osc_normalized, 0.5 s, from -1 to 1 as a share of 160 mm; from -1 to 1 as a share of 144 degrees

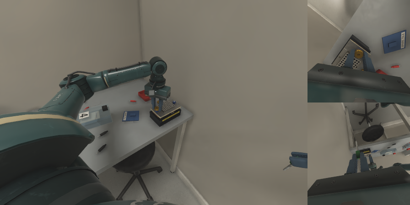R 409 -147 190, 21 67 -71, -95 32 2, 10. L 474 298 93, 1 0 -100, -12 99 -1, 25. Base. Head 36 37. Camera 100 51 459, 65 47 -60, 58 -81 0

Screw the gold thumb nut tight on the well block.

[0.000, 0.000, 0.000, 0.000, 0.000, 0.000, 0.99, -0.002, 0.000, 0.000, 0.000, 0.001, 0.165, 0.27, 0.000, 0.000, 0.000, 0.000, 0.000]
